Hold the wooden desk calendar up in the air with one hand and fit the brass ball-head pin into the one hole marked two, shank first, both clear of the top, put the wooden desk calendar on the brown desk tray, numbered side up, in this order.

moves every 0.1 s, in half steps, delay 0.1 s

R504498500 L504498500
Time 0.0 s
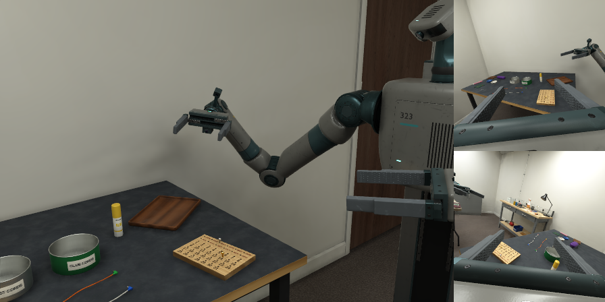C516 R481567548480510402403487518128e550623625 L561565426409509541541498591128e688612392

R503500494500504498500
R504504486501510494500
R504514470504522484500
R506524454507534475500
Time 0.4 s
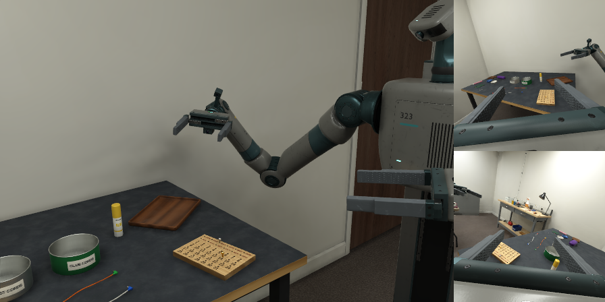C516 R481567547477511403403489522128e550624625 L561565426409509541541498591128e688612392

R508532438508546467500
R509538431511554463500e505494511
R511540425509558459500e478486497
R513540425509560459500e446474479
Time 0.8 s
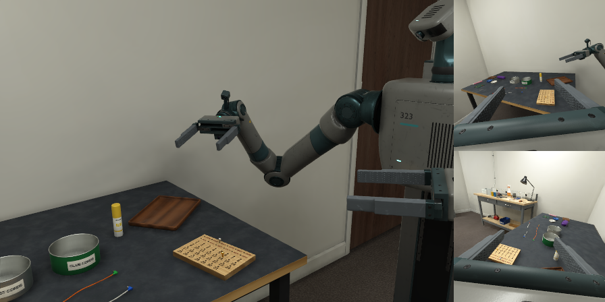C516 R482574536455524414413507548128e554624627 L561565426409509541541498591128e688612392

R513540429509558459500e420462462
R512536435509556461500
R511534441509554463500 L502498500
R511532447508550467500
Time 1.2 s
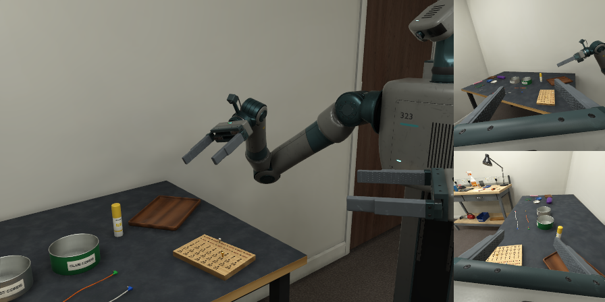C516 R483582523436542435438522575128e542619622 L561565426409509541541498591128e688612392

R514530451506546468500
R516528456506540470500e417456391
R515526460505534474500e434462397
R512522465507530477500e444460411
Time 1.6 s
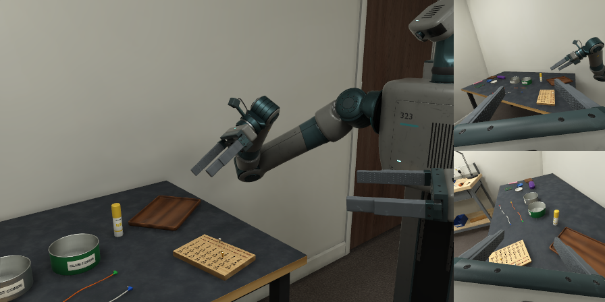C516 R485587514430557456467528590128e524610604 L561565425409509541541498591128e688612392

R515520464507528479500e444438435
R515518464505526478500e438398464
R514518467505528478500e436372480
R514520471505528478500e444368479
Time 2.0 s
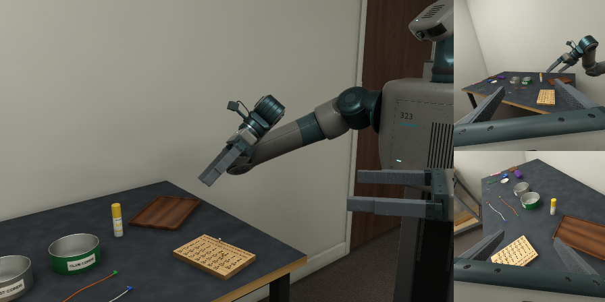C516 R487591508431566469484528595128e513599592 L561565425409509541541498591128e689612392

R514522469505528478500e454378466
R514524467505528476500e461388457
R517526462505532472500e467396438
R520528454506538470500e474406416
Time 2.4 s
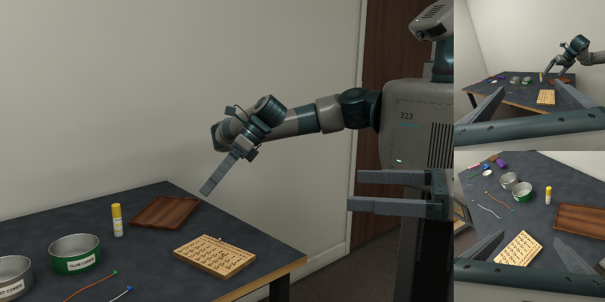C516 R489596502437576486508525597128e504577586 L561565425409509541541498591128e689612392

R525530447506544466500e482418397
R530536439509552463500e488430388
R532546433509554459500e496446385
R532562433509554461500e503462390
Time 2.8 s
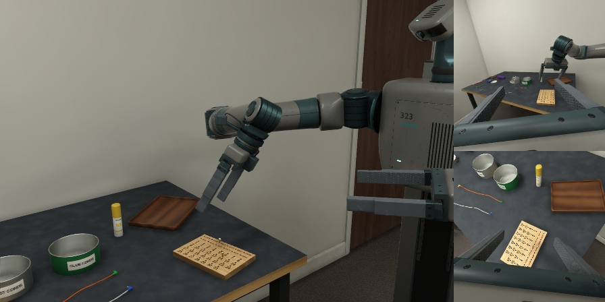C516 R493602492453588506540515591128e500562570 L561565425409509541541498591128e688612392

R529566441506546466500e507472412
R523560459505534476500e508478436
R513540475502520484500e505482462 Le498502502
R507520489
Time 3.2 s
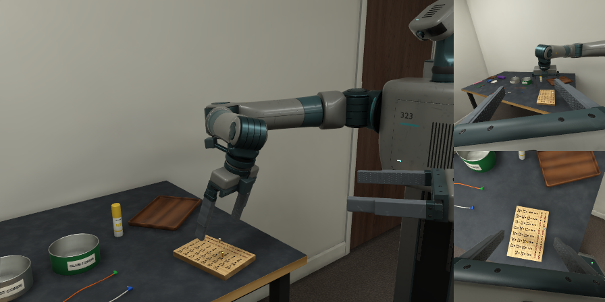C516 R497613482474594520564501577128e501556553 L561565425409509541541498591128e689611392

hold
R502498500498500500500
R502498502
hold
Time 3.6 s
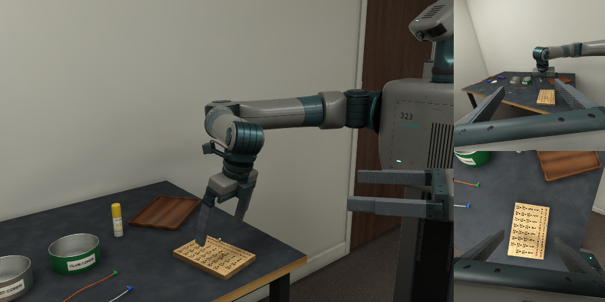C516 R498615481477595521566500575128e501555551 L561565425409509541541498591128e688612392

hold
hold
hold
R502496502
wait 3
R502508500e500498498
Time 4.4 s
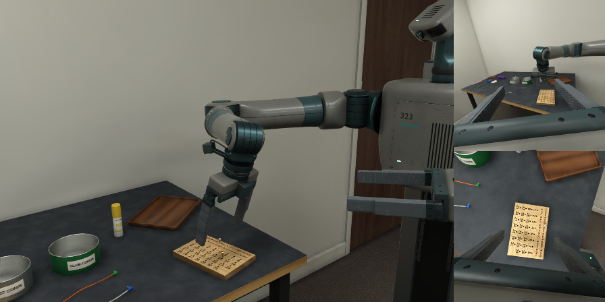C516 R498615481477595520566500575128e501555551 L561565425409509541541498591128e688612392

R502522500e500498496
R502544500e500498496
R504560499
R504566499
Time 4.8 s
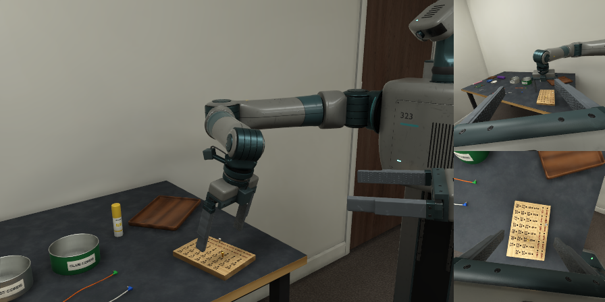C516 R498620481477595521566500575128e501554551 L561565425409509541541498591128e689612392

R504562499
R502550500
R502538502
R502524502
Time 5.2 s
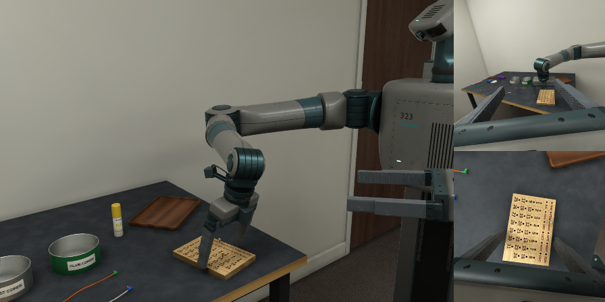C516 R498630480477595521566500575128e501559550 L561565425409509541541498591128e688612392

hold
hold
R502500502500500500475
hold
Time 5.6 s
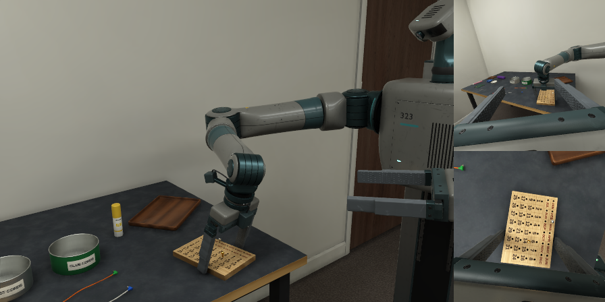C516 R498633480477595520566500575128e502560551 L561565425409509541541498591128e688612392

hold
hold
hold
hold
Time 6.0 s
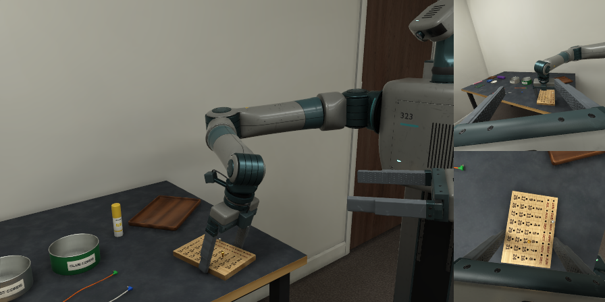C516 R498633480477595520566500575120e502560551 L561565425409509541541498591128e688612392

R500496500
R500490500
R500478500
R502458502500496502500
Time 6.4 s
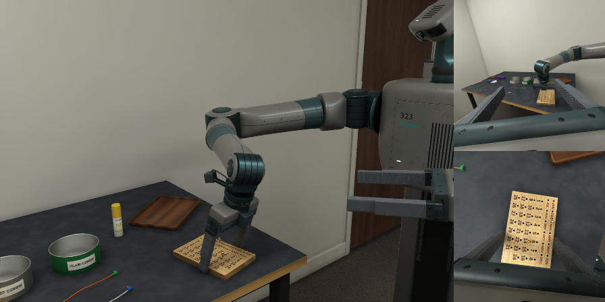C516 R498632480477595521566500575120e502560551 L561565425409509541541498591128e688612392

R502444502498492502500
R502438500498482504500
R502446500498470504500
R502458498495456507500
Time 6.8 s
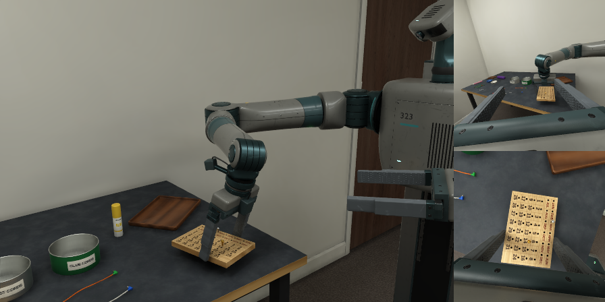C516 R498624480474595518560501580120e501556552 L561565425409509541541498591128e688612392

R500472500495446507500
R500478500493442507500e495486544
R502482498493440507500e496484546
R504482499493440509500
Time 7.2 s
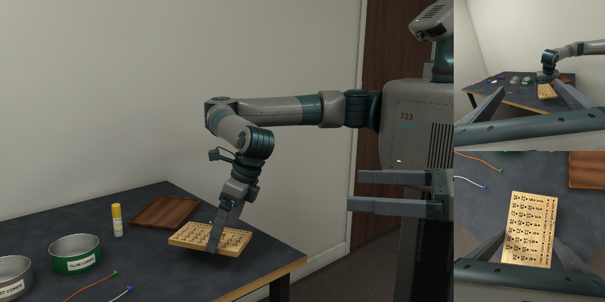C516 R498619480467594507535506593120e500553558 L561565425409509541541498591128e688612392

R504482499493440509500
R504482499493442507500
R504480499493442507500
R506482499493440509500
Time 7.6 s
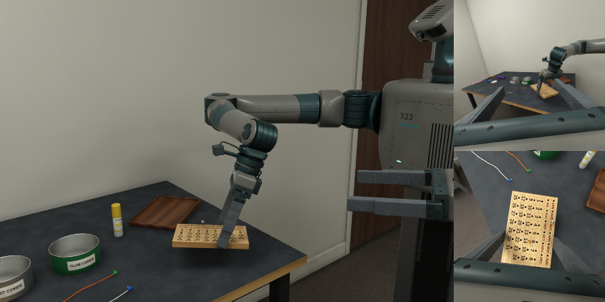C516 R499616479464592487494511599120e500551568 L561565425409509541541498591128e688612392

R508482497493440509500
R510482497493440509500
R508480497493440507500e506498563
R508480499493440507500e508498565
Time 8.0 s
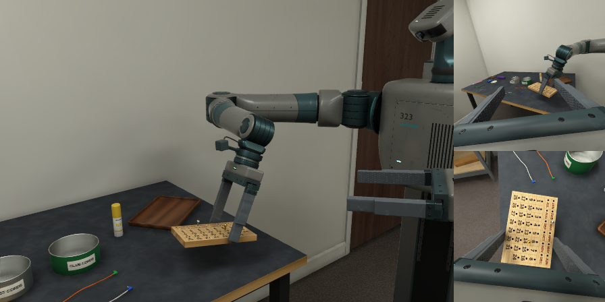C516 R500614479467590470458514589120e500552580 L561565425409509541541498591128e688612392

R510480499491440507500e510496564 Le500498502
R512482501491440509500e513498560 L502500502
R512482501493440509500 L497500506498502500460
R512480501493440509500 L481502520495508495460
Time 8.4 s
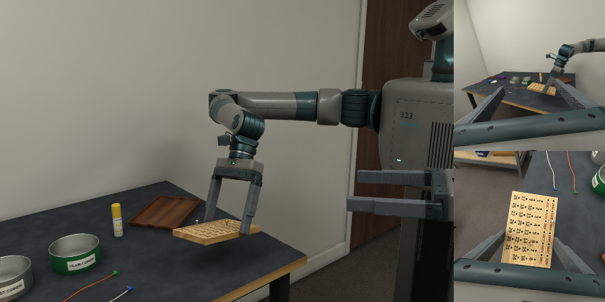C516 R501611479477587456427515567120e502551591 L561565426409509541541498591128e689612392

R512480499493440509500 L461506540489516489460
R512482501491440509500 L431512566482528480460
R512482503491440507500 L409518588477538473460
R512482503491440507500 L393520602472546468463
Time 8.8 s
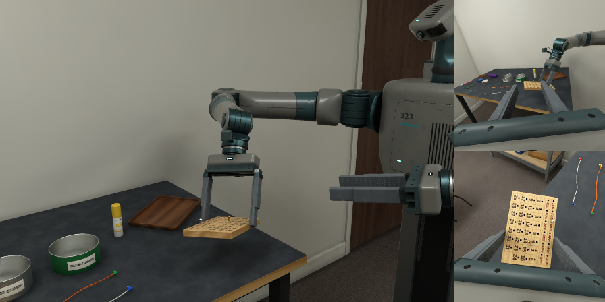C516 R503608479491584446407513535120e504552599 L552567433416519551552501586048e678608390

R514482504493440509500 L390522607470548468500
R514482504493440509500 L390522607470548466500
R515480506491440509500 L392522606470548466500
R515482506491442507500e498502498 L395522600470546468500
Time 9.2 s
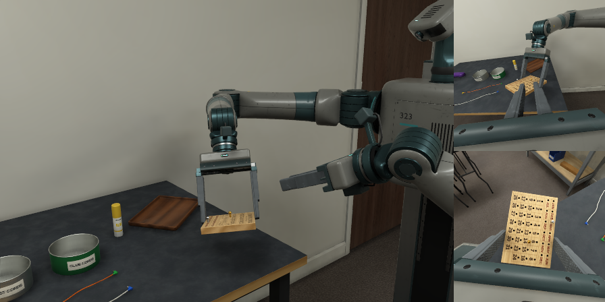C516 R505606479508581443400509498120e506552603 L532572452440544567575501566022e646593392

R515482506491444507500 L399522596469544470500
R515482506493444507500 L410526590473538475500
R515484506493446509500 L423534587479530477500
R513484506495454507500 L442546580486520486500
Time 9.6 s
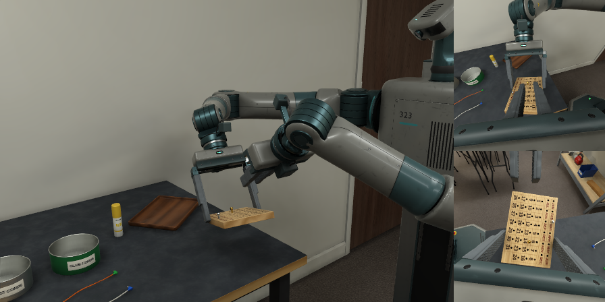C516 R507603480525579445407504464120e505553602 L514576469469564571590495544022e614572408

R511488505495464505500 L460556576491510493500
R508490503498478504500 L474560565
L481558558e477538543
L486544545e484532532
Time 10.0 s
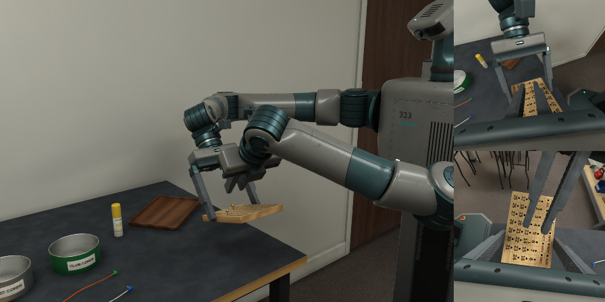C516 R508602481534579449416500445120e504554599 L507586482478569569593493537022e602567422

L492530531
L496514518
hold
R504496500498500500500
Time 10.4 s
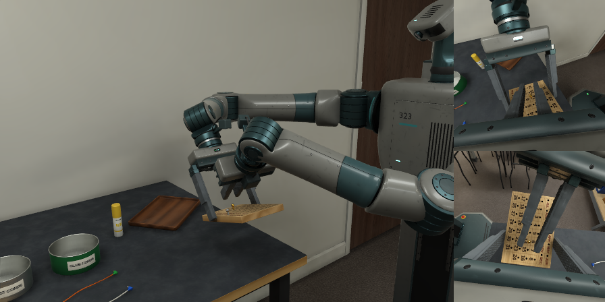C516 R508602481534579449417500445120e504554598 L505591487477569569592493538022e600572426

hold
R502496500
hold
hold
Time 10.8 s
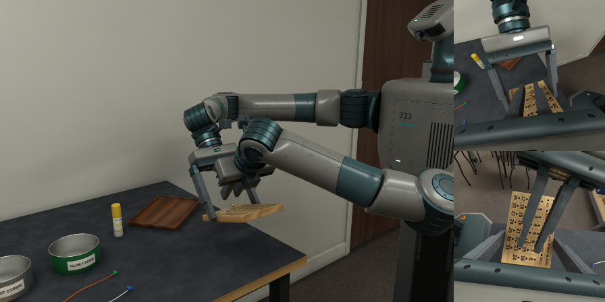C516 R508602481534579448417500445120e504554599 L505592488477569569592493538022e600572426

R504496499 L506496499
L508494499
R504496499
R504496499
hold
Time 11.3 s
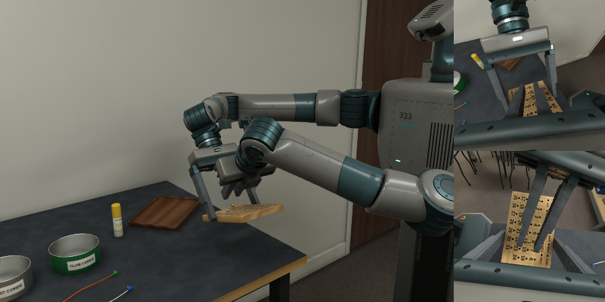C516 R509602481534579448417500445120e504554599 L505591487477569569592493538022e600572426

hold
L504510497
L505520495
L507530493
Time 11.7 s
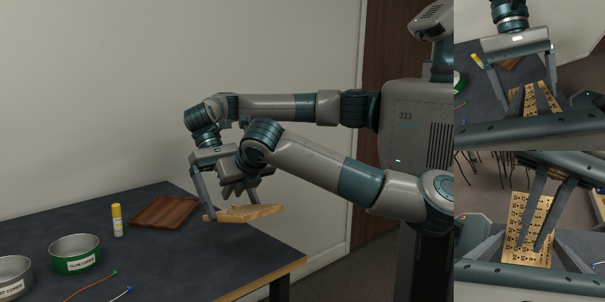C516 R509602481534579448417500445120e504554598 L505592487477569569592493538022e600572426

L507528493
L507522495
L506510497
L504502499
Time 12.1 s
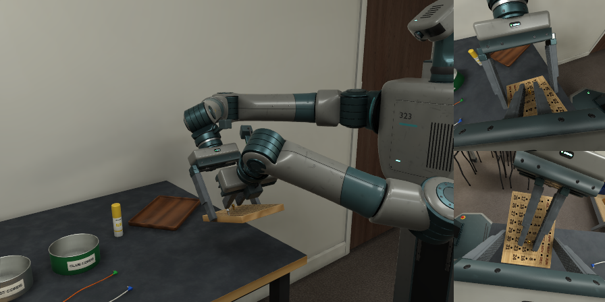C516 R509602481534579448417500445120e504554598 L506597486477569569592493538022e602576425

hold
L504498500500500500478
L504498500
hold
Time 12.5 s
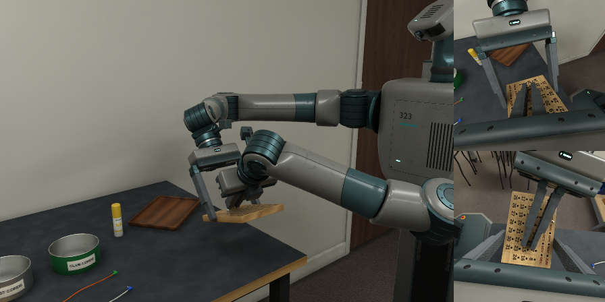C516 R509602481534579448417500445120e504554599 L506598486477569569592493538006e602576425

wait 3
L502492500
L502488502
L499478506
L499474508
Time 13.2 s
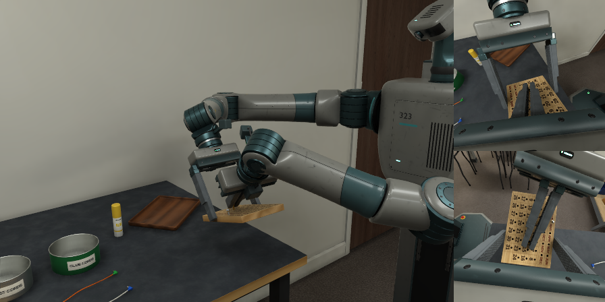C516 R509602481534579448417500445120e504554598 L506597486477569569592493538005e602576425

L501474504
L505480495
L511482477
L517480458
